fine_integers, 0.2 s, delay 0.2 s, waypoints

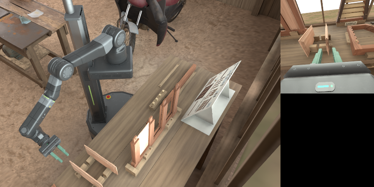R -210 -691 865, 77 -58 -28, -61 -80 -1, 34. Base. Camera 193 -1266 2072, 1 63 -77, 100 -4 -1
-21016,-69075,86487,21313,-7287,16037,3370,0,0,0

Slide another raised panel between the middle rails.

-16492,-72558,84767,21319,-7281,16042,3369,37,32,1
